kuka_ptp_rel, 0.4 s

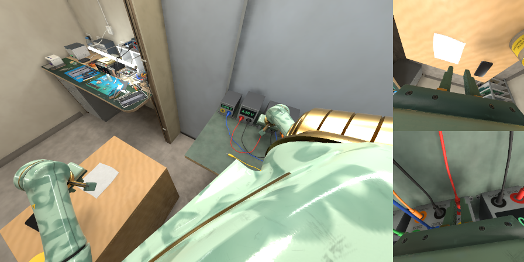R joints -21 34 39 88 51 -82 62, 219 -680 51, 15 -36 -92, 93 36 1, 10. L joints 21 -2 -11 100 29 -123 78, 502 207 143, 36 19 -91, -48 88 -1, 26. Torso joints 430. Base. Head -40 52. Camera 96 -49 660, 47 -40 -78, -64 -77 0

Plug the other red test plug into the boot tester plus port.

R: PTP_REL {A1 0.61, A2 0.69, A3 -0.12, A4 -1.46, A5 0.20, A6 0.55, A7 -0.75}
R: GRIP(0.0)
